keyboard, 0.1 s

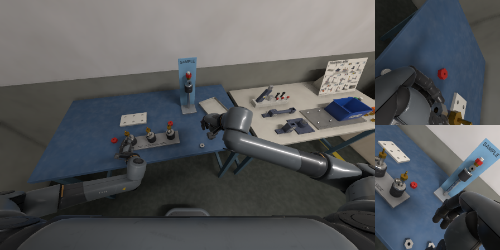R 98 484 337, -1 100 0, -37 0 93, 43, tips 17 17 123, 26 77 124, 6 76 124, -13 40 67. L -338 604 362, -17 0 98, 70 -71 13, 18, tips 17 -29 123, 25 -62 124, 6 -65 124, -14 -42 56. Base. Head 0 52. Camera 696, 0 79 62, 100 0 0

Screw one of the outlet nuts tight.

L> d1 k2 j10 x15
